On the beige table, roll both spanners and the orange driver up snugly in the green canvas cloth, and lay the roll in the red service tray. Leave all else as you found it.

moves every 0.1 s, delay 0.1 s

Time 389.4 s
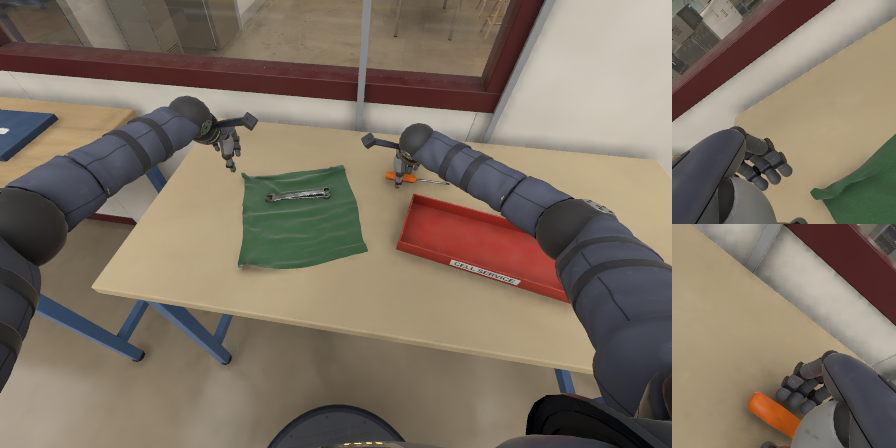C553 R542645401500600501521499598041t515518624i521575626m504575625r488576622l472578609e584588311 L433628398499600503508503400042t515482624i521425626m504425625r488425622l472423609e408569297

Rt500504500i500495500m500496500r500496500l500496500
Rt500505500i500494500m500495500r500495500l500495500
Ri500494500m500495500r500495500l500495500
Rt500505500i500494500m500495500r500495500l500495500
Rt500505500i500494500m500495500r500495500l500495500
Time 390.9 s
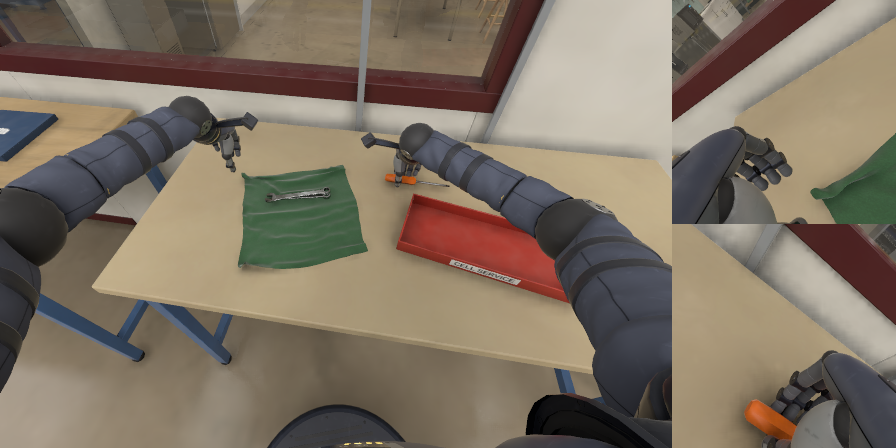C553 R542645401500600500521500598019t515525625i521558626m504560625r488560622l472555609e584588311 L433627398499600503508504400042t515482624i521425626m504425625r488425622l472423609e408569298

Rm500496498r500498499
Ri499488496r500497499
Ri500489496
hold
R500500500
R500496500
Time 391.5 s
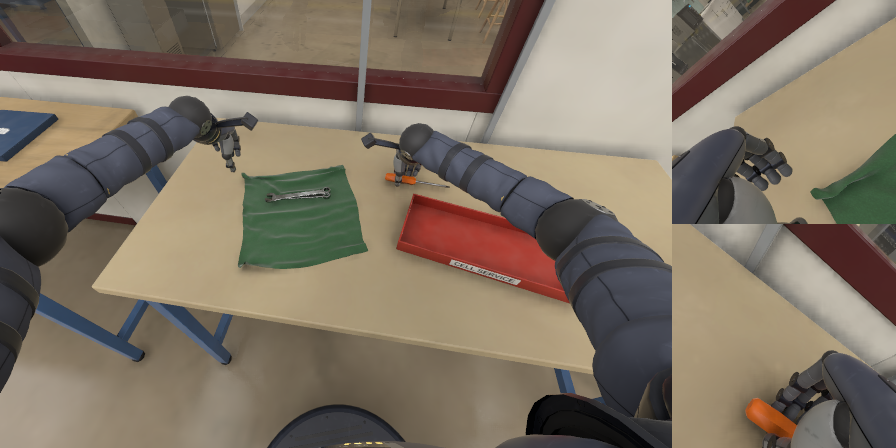C553 R542645401500600501521499598017t515526625i522558626m504560625r487559622l472555609e584588311 L433627398499600503508504400042t515482624i521425626m504425625r488425622l472423609e408569298

R500490500500499500500
R501483500
R499478499500498500500
R493473497500497500500
R483470494500495500500t500520495i498488496r501497499
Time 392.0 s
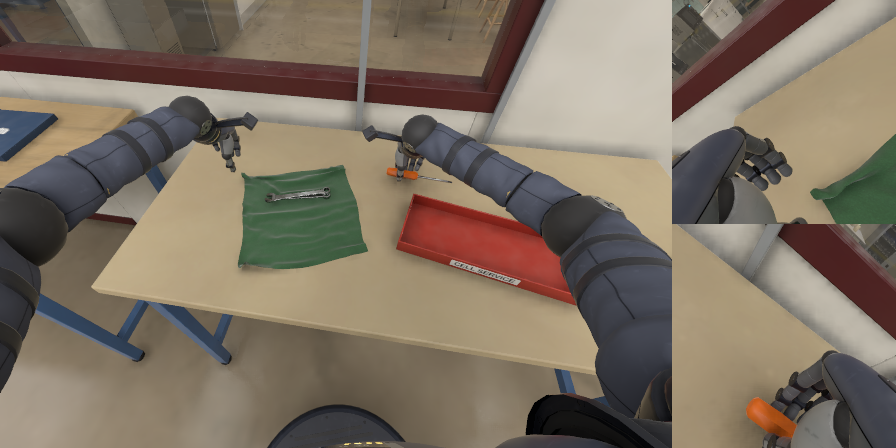C553 R542639401500600501519499598017t515526625i522558626m504560625r487560622l472555609e586586311 L433628398499600503508503400042t515482624i521425626m504425625r488425622l472423609e408569297

R468480488500494500500
R455493483500494500500
R448501480500494500500e481503507
R448501481500494500500
R449500481500494500500
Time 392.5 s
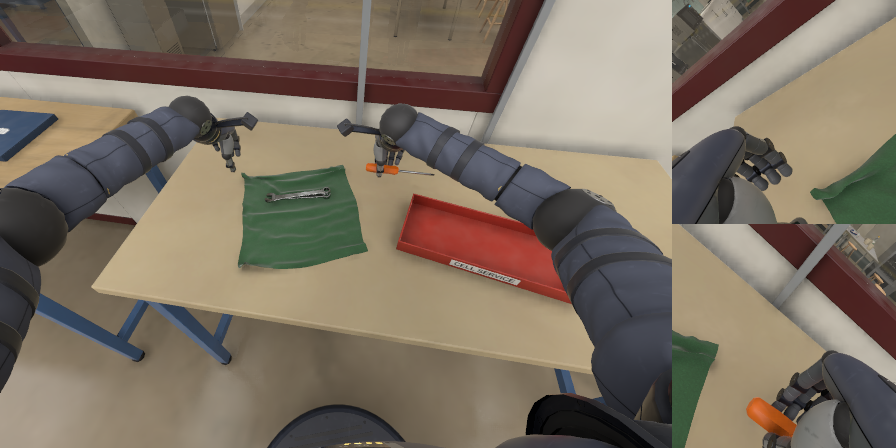C553 R524631394500600501509499600017t515527625i521558626m504560625r488560622l472555609e582585313 L433628398499600503508503400042t515482624i521425626m504425625r488425622l472423609e408569297

R449501480500494500500t499519494i500487495
R449502480500494500500
R449501480500494500500e470503505
R449501480500494500500e469501505
R449501481500494500500e467500504
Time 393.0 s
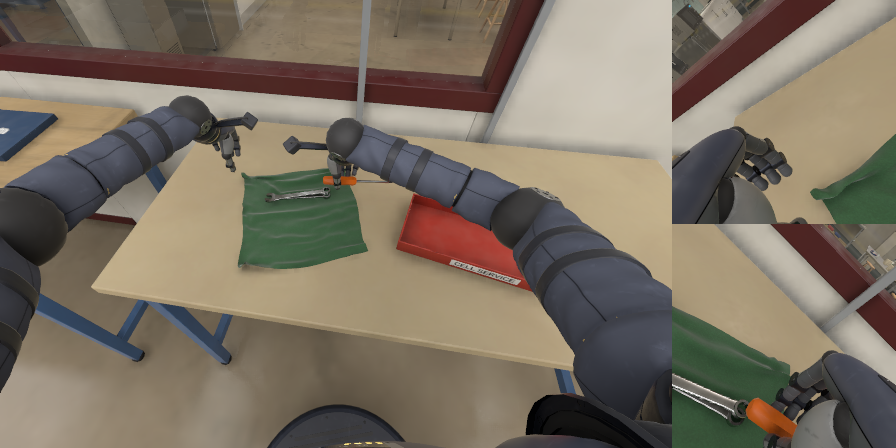C553 R497631384500600501498499600017t515526625i522557626m504560625r488560622l473555609e567587316 L433627398499600503508503400042t515482624i521425626m504425625r488425622l472423609e408569297

R449501481500494500500
R451501481500494500500
R458507483500495500500
R468513487500495500500
R483519493500496500500
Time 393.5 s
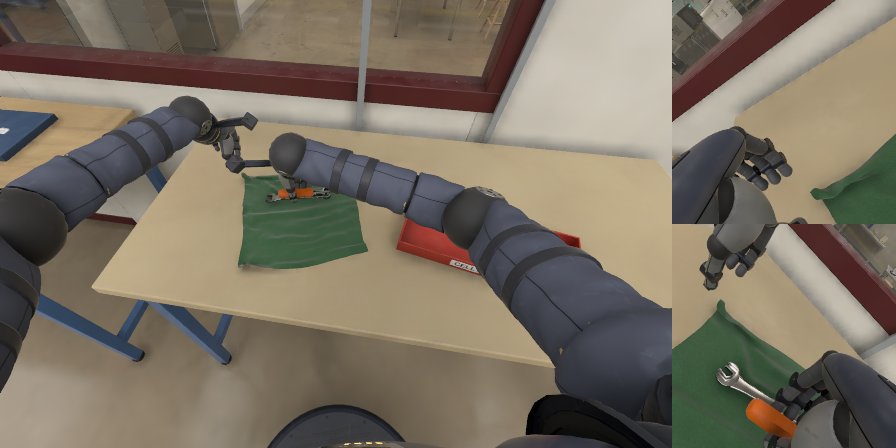C553 R471633374500600501488499599017t515526625i522557626m504560625r488560622l473555609e549588317 L433628398499600503508503400042t515482624i521425626m504425625r488425622l472423609e408569297

R494521498500497501500
R500514500
hold
hold
hold
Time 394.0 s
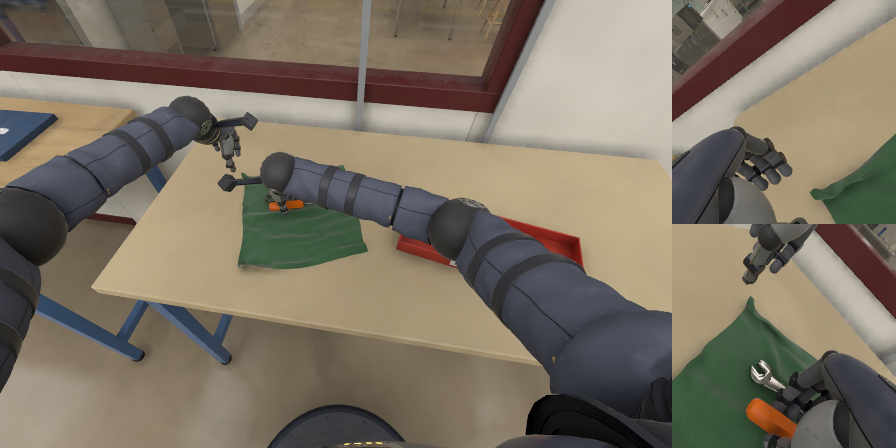C553 R467640372499600501483499599017t515526625i522557626m504560625r488560622l473555609e546592315 L433628398499600503508503400042t515482624i521425626m504425625r488425622l472423609e408569297

R499503500
R497507501
R496508501
R497506501t499515496i499491497m500497499r500497499
R498503500t500505499i500497499m500499500r500499500
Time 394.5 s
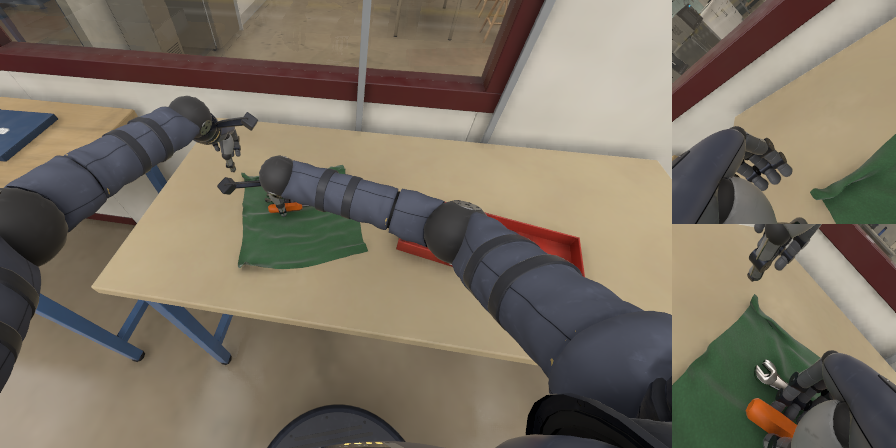C553 R465643372499600501483499599017t515526625i522557626m504560625r488560622l473555609e544592314 L433628398499600503508503400042t515482624i521425626m504425625r488425622l472423609e408569297

Rt500499500i500501500m500501500r500501500l500501500
Rt500498500i500502500m500502500r500502500l500503500
Rt500497500i500503500m500504500r500504500l500504500
Rt500496500i500504500m500505500r500505500l500505500
Rt500494499i500512499m500508500r500510500l500512500
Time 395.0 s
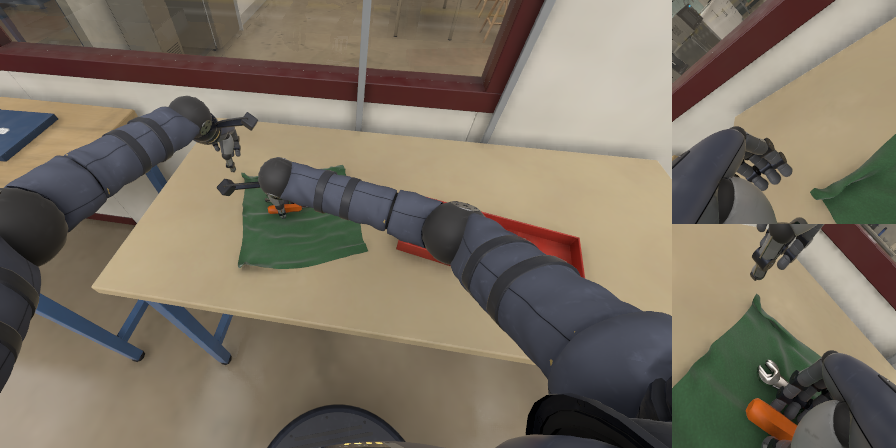C553 R465644372499600501483499599024t514523625i522561626m504563625r488563622l473558609e544593314 L433628398499600503508503400042t515482624i521425626m504425625r488425622l472423609e408569297

Rt500497499m500507500
Rt501501500i499507500l500509500
Rt501503500l500507500
hold
Rt500502500
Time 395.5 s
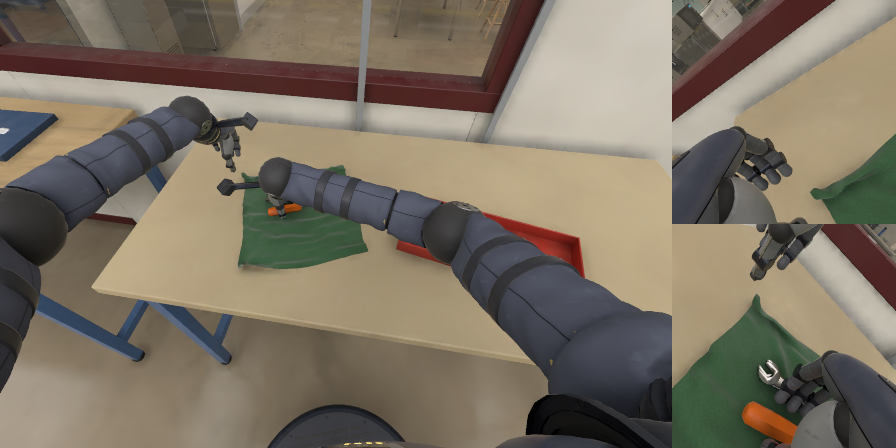C553 R465644372499600501483499599034t515521624i521571626m504570625r488572622l472572609e544593314 L433628398499600503508503400042t515482624i521425626m504425625r488425622l472423609e408569297

hold
R500499500
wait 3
R500489500e501492505
R503477500t500499500i500501499m500501500r500501500l500501500
R514470500501502499500
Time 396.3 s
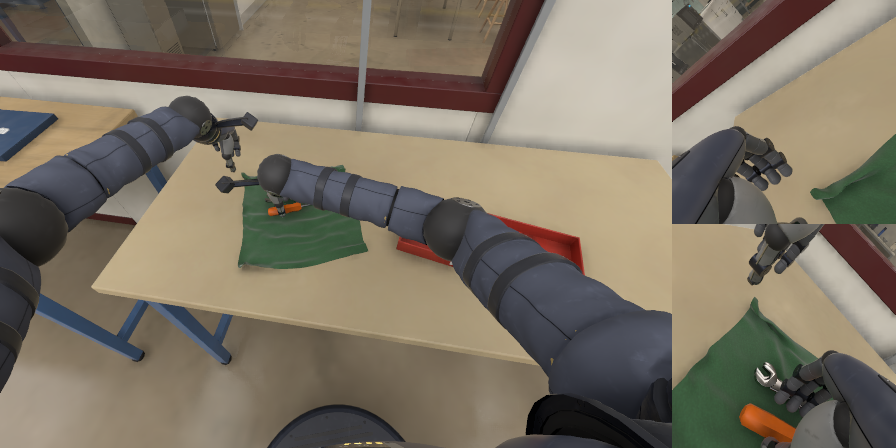C553 R465640372499600501483499599033t515522624i521571626m504571625r488572622l472573609e544591315 L433628398499600503508503400042t515482624i521425626m504425625r488425622l472423609e408569297

R527470499500504499500t500497500i500503500m500503500r500503500l500503500
R541477499500506500500
R552486500500508500500t500497500i500503500m500503500l500503500
R557493499500509500500e547499496
R557495499500508500500e547498494
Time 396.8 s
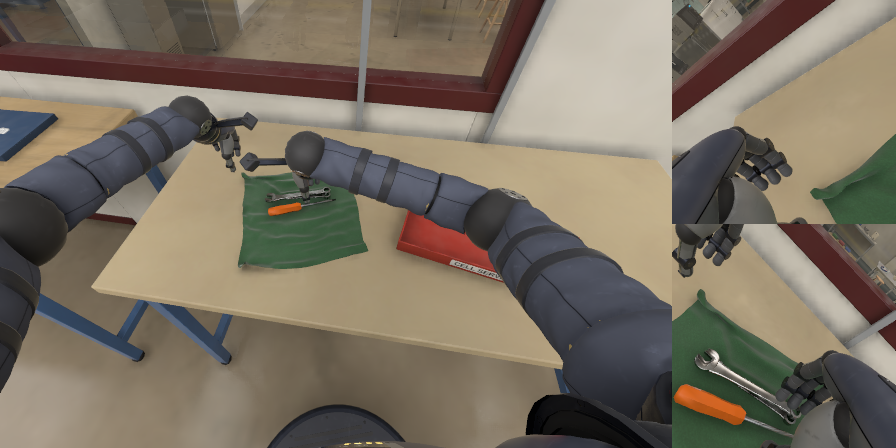C553 R484629372500600503493497600040t515519624i521574625m504574625r488575622l472577609e559588317 L433628398499600503508503400042t515482624i521425626m504425625r488425622l472423609e408569297

R557498499500508500500e546498491
R558500499499509500500
R558500499499509500500
R557500499500508499500
R557500499500508499500
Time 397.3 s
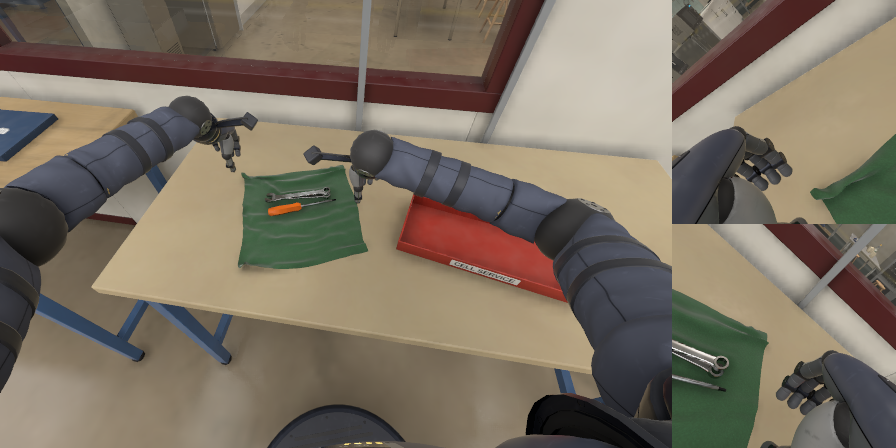C553 R515628372500600503509497600041t515519624i521575625m504575625r488575622l472577609e584588311 L433628398499600503508503400042t515482624i521425626m504425625r488425622l472423609e408569297

R557500499500509500500e539492481
R557500499500509500500e539489479
R557500499500508500500
R557500499500508500500
R555500499500508500500
